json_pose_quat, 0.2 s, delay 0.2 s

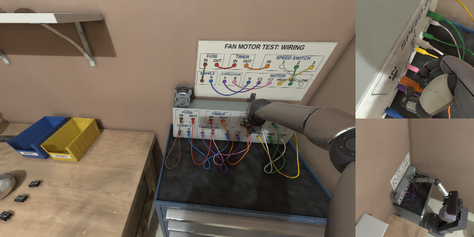R 659 -266 1090, 53 39 -76, -5 -87 -48, 2, tips 15 28 90, 15 48 92, 5 38 53, -9 36 47. Base. Head 6 38. Camera 137 7 1529, 78 8 -61, 10 -100 0
{"arm": {"position": [0.659, -0.266, 1.090], "rotation": [0.234, -0.932, 0.094, -0.259], "gripper": 0.002, "thumb": [0.015, 0.028, 0.090], "index": [0.015, 0.048, 0.092], "middle": [0.005, 0.038, 0.053], "ring": [-0.009, 0.036, 0.047]}, "base": [0.000, 0.000, 0.000], "head": [0.099, 0.661]}

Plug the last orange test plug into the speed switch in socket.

{"arm": {"position": [0.659, -0.268, 1.092], "rotation": [0.234, -0.933, 0.094, -0.258], "gripper": 0.000, "thumb": [0.016, 0.034, 0.087], "index": [0.017, 0.041, 0.088], "ring": [-0.009, 0.036, 0.046]}, "head": [0.098, 0.661]}
